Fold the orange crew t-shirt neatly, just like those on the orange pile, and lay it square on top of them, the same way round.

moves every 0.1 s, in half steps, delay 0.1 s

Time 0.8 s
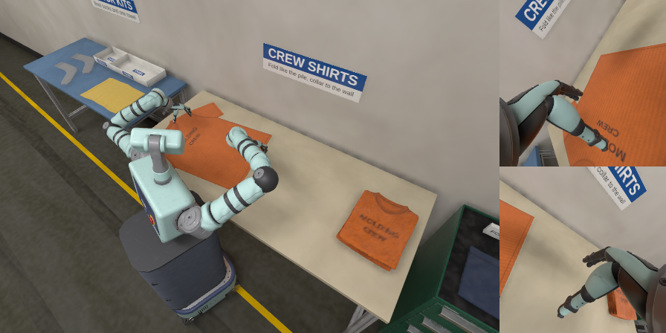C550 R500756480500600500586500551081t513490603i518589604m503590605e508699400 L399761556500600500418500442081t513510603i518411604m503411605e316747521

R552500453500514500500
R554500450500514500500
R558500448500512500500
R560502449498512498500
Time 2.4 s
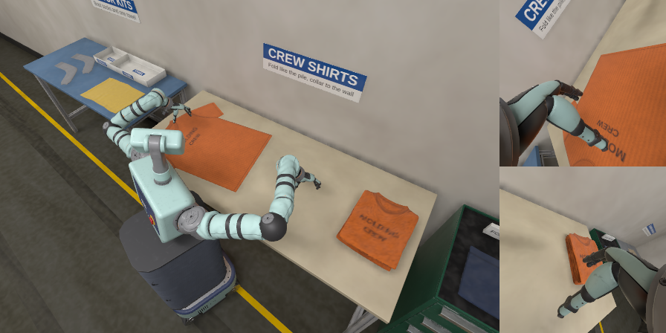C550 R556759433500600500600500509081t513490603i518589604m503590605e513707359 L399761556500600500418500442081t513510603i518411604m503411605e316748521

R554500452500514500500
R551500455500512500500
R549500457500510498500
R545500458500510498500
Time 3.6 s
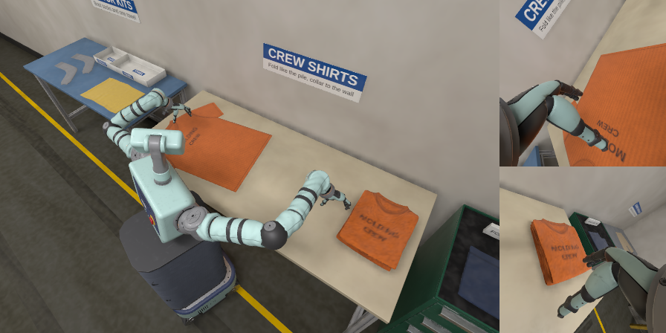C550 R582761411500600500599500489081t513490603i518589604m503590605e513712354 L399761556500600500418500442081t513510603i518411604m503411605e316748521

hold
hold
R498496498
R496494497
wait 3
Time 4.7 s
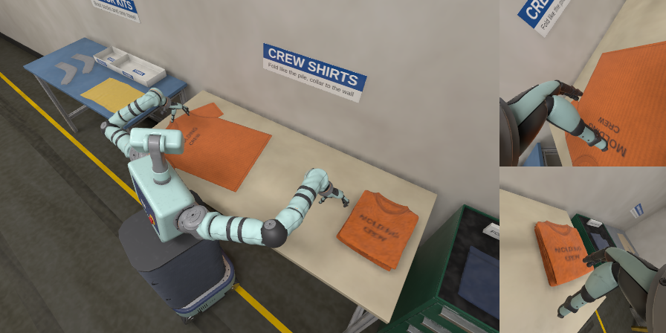C550 R580761417499600500600501491081t513490603i518589604m503590605e512712357 L394760557500600500420500440081t513510603i518411604m503411605e313747522

B490546535
B489553541
B488558545
B487560547
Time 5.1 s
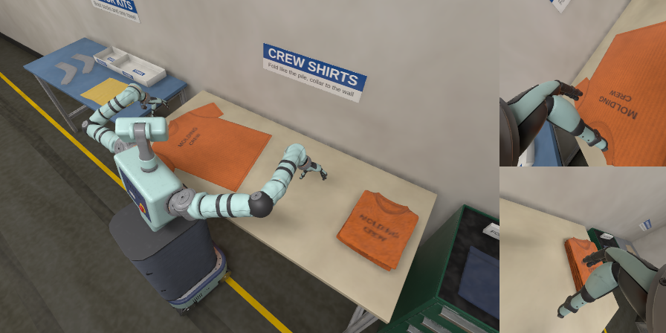C550 R561760454500600500600500502081t513490603i518589604m503590605e503712383 L360761572500600499427500432081t513510603i518411604m503411605e287748525

B487559546
B488556543
R501498494 B489550539
B491542533
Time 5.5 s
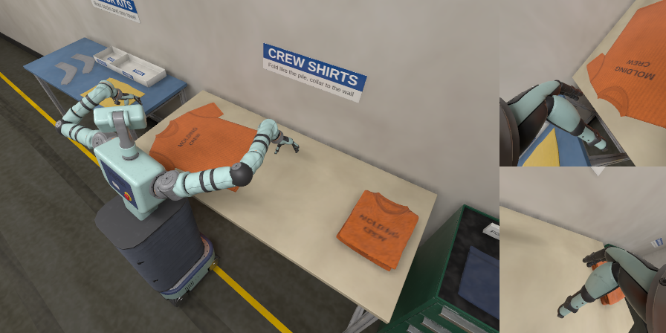C550 R534760493500600499599500516081t513490603i518589604m503590605e486712415 L319761583501600499437500422081t513510603i518411604m503411605e252748526

B494531524
B497519514
B499508506
hold
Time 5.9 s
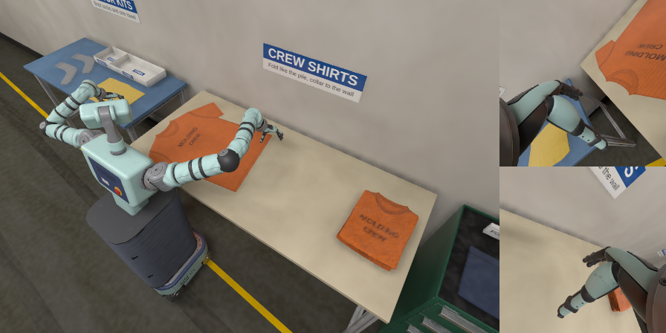C550 R520760510500600499597500522081t513490603i518589604m503590605e475712432 L299761585501600500442500418081t513510603i518411604m503411605e234747525

hold
hold
hold
hold
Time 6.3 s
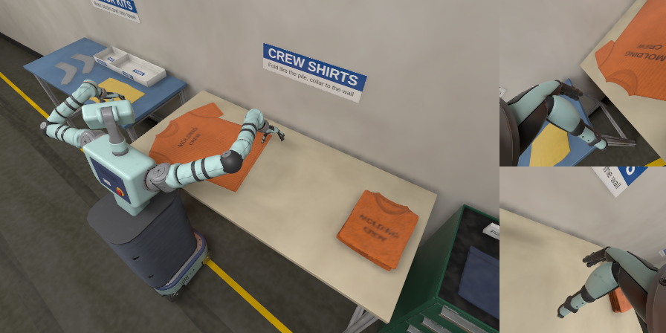C550 R521761509500600500597500523081t513490603i518589604m503590605e475712432 L300761585500600500442500418081t513510603i518411604m503411605e233747525

hold
hold
hold
R500504498 L500502498
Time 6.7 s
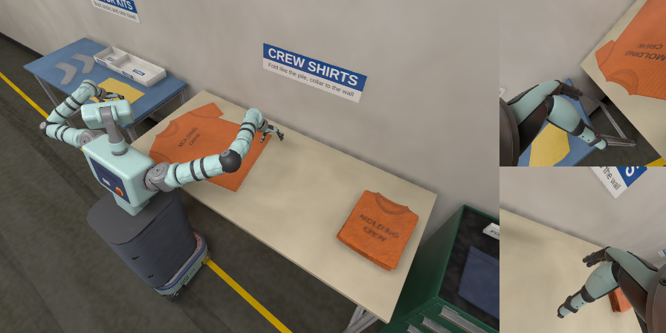C550 R521760510500600500597500522081t513490603i518589604m503590605e475712432 L300761585500600500442500418081t513510603i518411604m503411605e233748525

R500518500e508528503 L500516500e500508498
R500534500e512550502 L500532500e500520498
R502548500498500502500e514560502 L502546500498500502500e502532498
R502548500e512556502 L502546500e503534496
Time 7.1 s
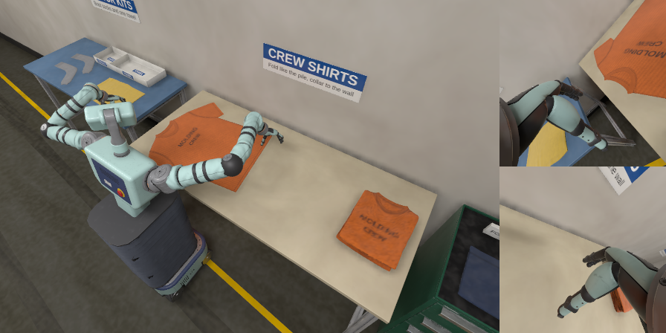C550 R521767510500600499597500522081t513490603i518589604m503590605e476718432 L300767585500600499442499418081t513510603i518411604m503411605e233750524

R500544498e510554500 L500542498e503538496
R499540496e512558498 L499540496e505544497
R498536498e512556498 L498536498e505540497
R498534498e510554500 L498534498e505536497
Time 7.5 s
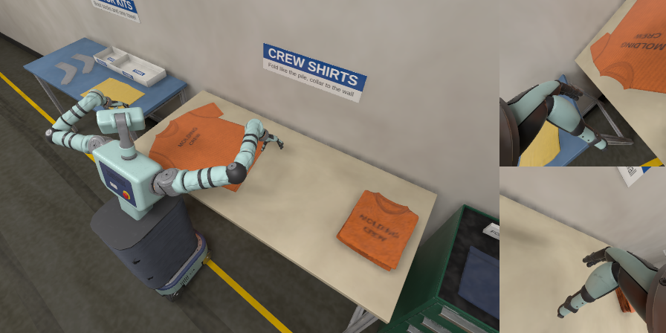C550 R521778510499600499597501523081t513490603i518589604m503590605e479731432 L300778586500600499442499418081t513510603i518411604m503411605e234759523

R499534496e510556500 L499536496e505538495
R499530496e512560498 L499532496e505538495
R499518496502500498500e510556498 L497520495502500498500e505530493
R497500495e507534497 Le503508492
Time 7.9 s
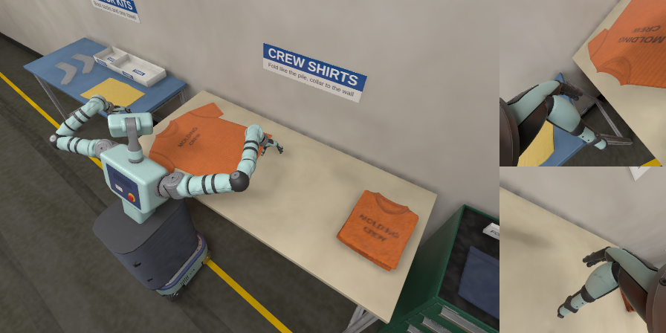C550 R521786510500600499597501523081t513490603i518589604m503590605e481743431 L300786585500600499442499418081t513510603i518411604m503411605e235768522

hold
R497494495
hold
hold
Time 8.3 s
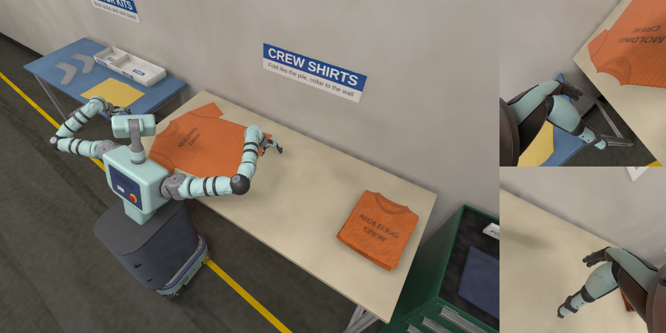C550 R520785509500600500597500522081t513490603i518589604m503590605e482747430 L300786585500600500442500418081t513510603i518411604m503411605e235769520

hold
R500500502
R494500511505498505500
R486502524511498510500
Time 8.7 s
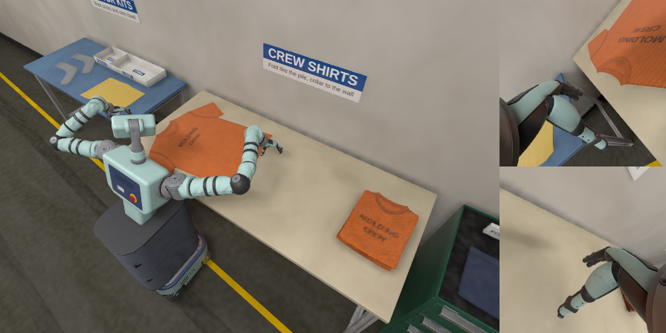C550 R521785510500600500597500522081t513490603i518589604m503590605e482748431 L300786585500600500442500418081t513510603i518411604m503411605e235769520

R478506537516496513500 L498498498
R471506554523496520500
R463504569530496527500e506508529
R451502582537496534500e505506533
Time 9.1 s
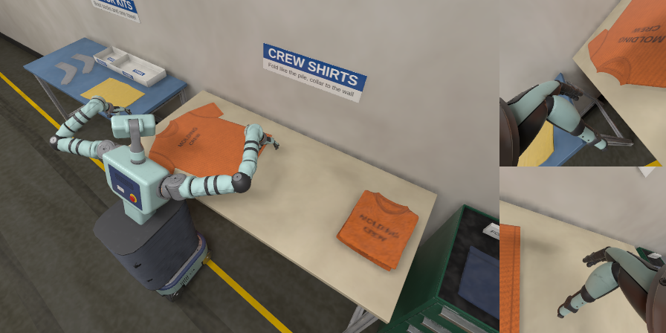C550 R515787521486598515596510526081t513490603i518589604m503590605e483749434 L300786585500600500442500418081t513510603i518411604m503411605e235769520

R441494592544498541500e507514535
R434484601549502550500e506522539
R431472607553506561500e506524541
R430456611560510570500e505528545
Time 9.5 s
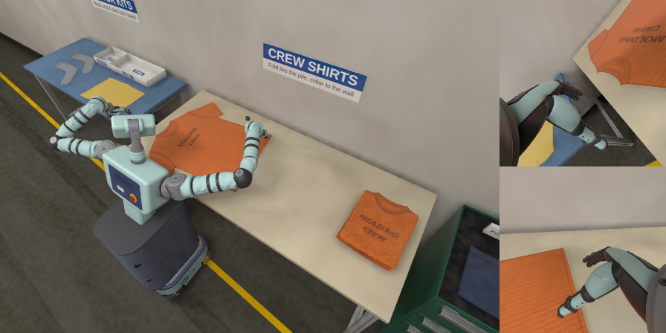C550 R500784544456578545589532533081t513490603i518589604m503590605e484752442 L300786585500600500442500418081t513510603i518411604m503411605e235769520

R436438612563516580500e503530547
R450424604563524593500e502536551
R469414594561530606500e500544551
R490414579554534626500e497546548
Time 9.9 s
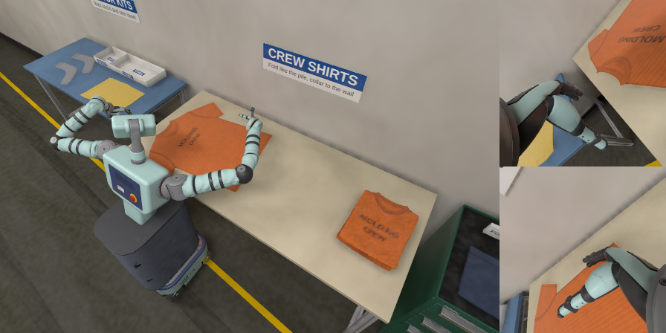C550 R487768570435511575562564544081t513490603i518589604m503590605e485758452 L300786585500600500442500418081t513510603i518411604m503411605e235769520

R507426562542536648500e495550546
R519448545529530668500e494554542
R527478534520520685500e492556539
R532508529514514696500
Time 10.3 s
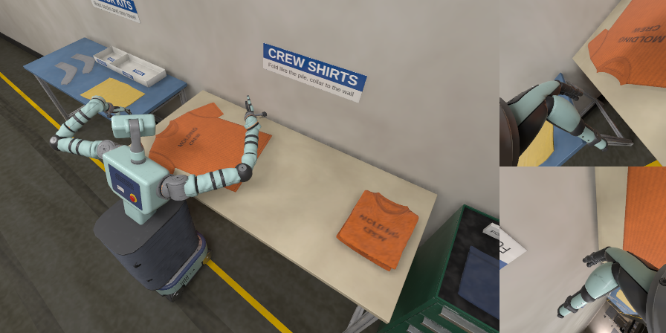C550 R491752583493439579481579559081t513490603i518589604m503590605e484767462 L300786585500600500442500418081t513510603i518411604m503411605e235769520

R533538525508510699500
R525568522506506701500
R513588518504504697500
R504596513500508686500e482550524
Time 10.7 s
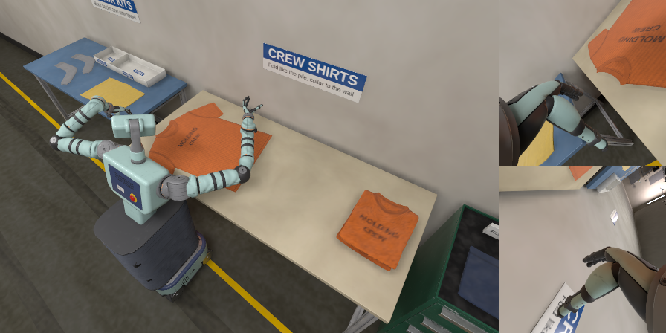C550 R500765589567492574426484565081t513490603i518589604m503590605e482779468 L300786585500600500442500418081t513510603i518411604m503411605e235769520

R508588501493518665500e487530518
R522568485482532631500e494506513
R535546467470538592500e499482508
R538528453464536563500
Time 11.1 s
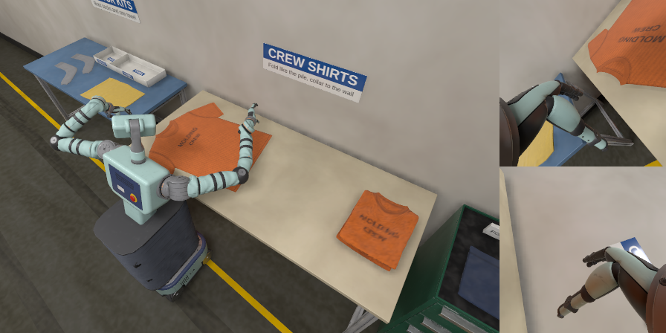C550 R503786588544567559494436577081t513490603i518589604m503590605e479786472 L300786585500600500442500418081t513510603i518411604m503411605e235769520

R529518444460530549500
R519512442461524543500
R511506443464520537500
R500502447467516529500
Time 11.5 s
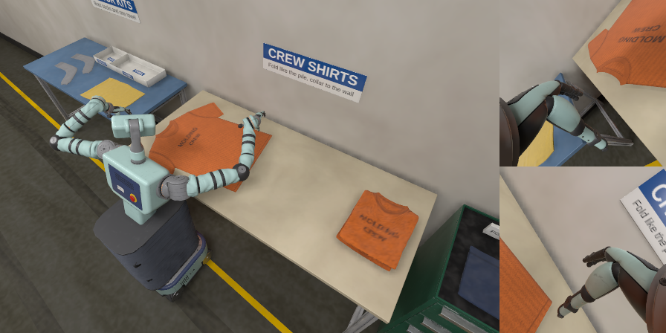C550 R508791575523593529532465588081t513490603i518589604m503590605e480779472 L300786585500600500442500418081t513510603i518411604m503411605e235769520

R496496449470512526500
R495492455475508520500
R494490463479506517500
R495492469484504514500
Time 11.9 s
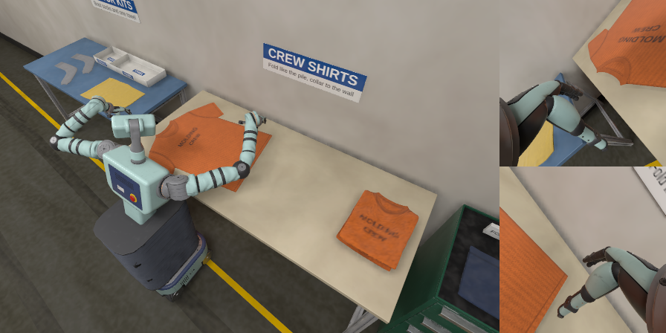C550 R507792566508599510543488590081t513490603i518589604m503590605e481773471 L300786585500600500442500418081t513510603i518411604m503411605e235769520

R495492477489502508500
R498494486493502505500
R499496492
hold
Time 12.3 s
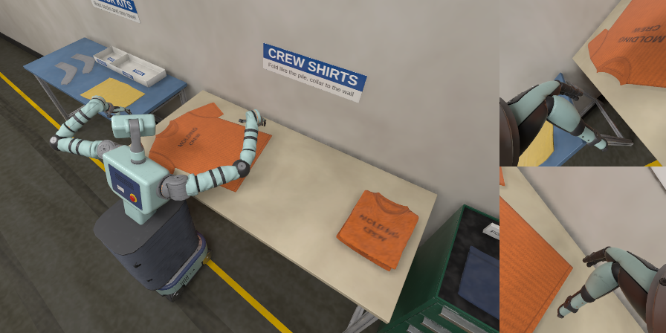C550 R506791560500600500546500589081t513490603i518589604m503590605e481770471 L300786585500600500442500418081t513510603i518411604m503411605e235769520

hold
R500502500t500501500i500499500m500499500 L513496506t500499500i500501500m500501500
R500506500t500506501i500494501m500493500 L528496516500498500500t500494501i500506501m500507500
R502508500t500511501i500493501m500488500 L539498522t500489501i500507501m500512500
R502510500t500508501i500493501 L545498525502498500500t500492501i500507501m500505500
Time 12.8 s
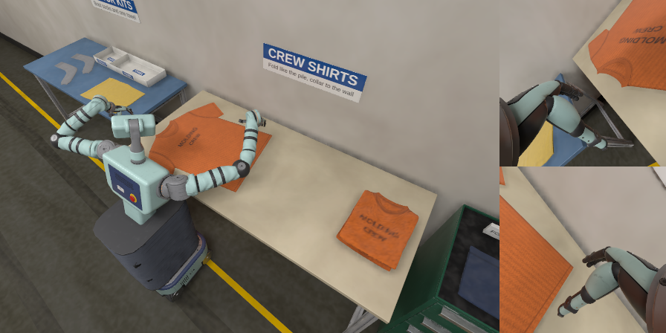C550 R506792560500600500546500589081t513492604i518587605m503588605e481771471 L303786587500600499443500418081t513508604i518413605m503412605e236767524

R500512498t500506500i500495500m500495500 L548500528502496500500t500494500i500505500m500505500
R500512498t500503500i500498500m500499500 L552502532500496498500t500497500i500502500m500501500
R502514500t500513501i500492501m500496500 L555502535500496498500t500487501i500508501m500506500
R502516502t500503500i500498500m500499500 L559504535t500498500i500501500m500501500
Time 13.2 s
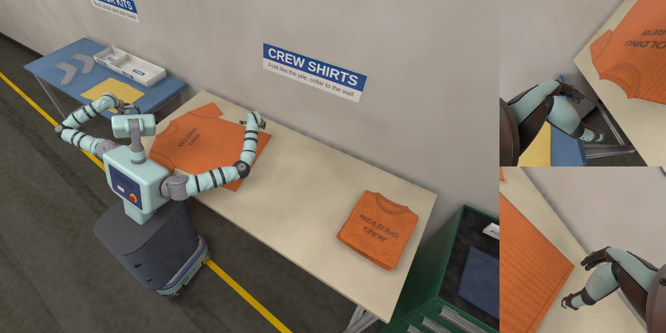C550 R506795561500600500545500589065t513501604i518579605m503578605e481772471 L314787594500600499445499417066t513499605i518421605m503421605e241761535

R502518500t500498500 L561506538502496500500t500502500m500501500
R504518501i500502499 L563508540i500498499
R504518501m500501500 L565510540502496498500
R502520500 L564514542502496498500
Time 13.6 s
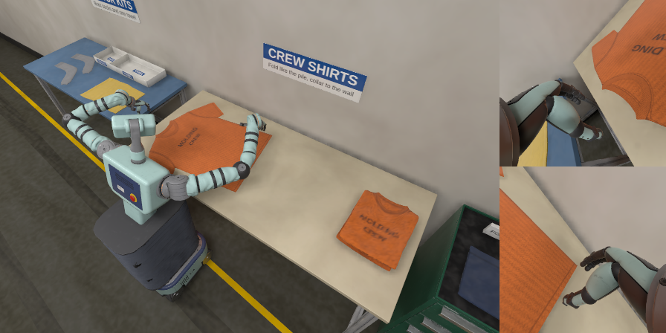C550 R507799562500600500545500589061t513503605i518577605m504577605e481775471 L327789603499600499447499415062t513497605i518423605m504423605e250753548

R502520502 L564516542502496498500
R502522502 L563518540502496498500
R502522500 L561520540502496498500
R502520500 L557520539502496498500
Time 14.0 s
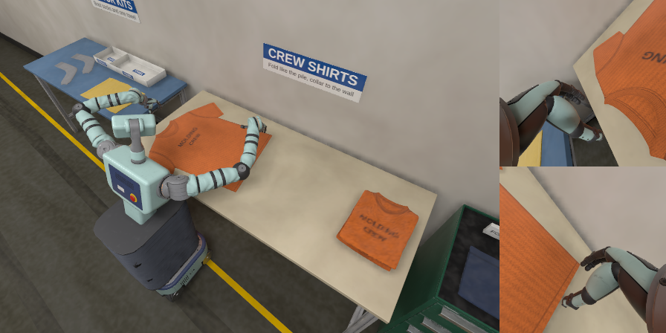C550 R508805563500600500545500589063t513502605i518577605m503578605e481777472 L342793613500600499450499414063t513498605i518423605m504423605e263746559

R502520500 L555522537
R502520502 L553524534502498500500
R502520502 L548524532502496500500e571484527
R502518500 L544524531
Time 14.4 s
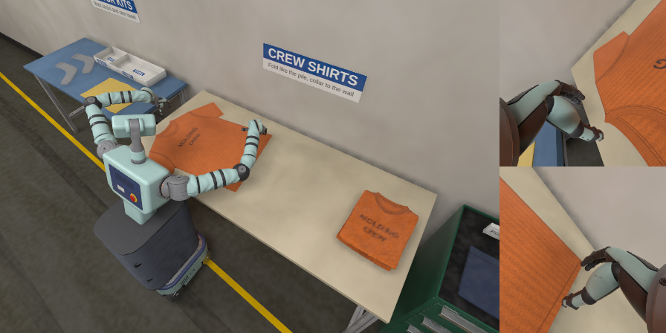C550 R508810564500600500545500589063t513502605i518577605m503578605e480780472 L355799622500600499452499412063t513498605i518423605m504423605e278742567

R502516500500498500500 L540524528502498498500
R500514500 L537528526
R500514500 L529536525502498498500
R500514502 L523540522
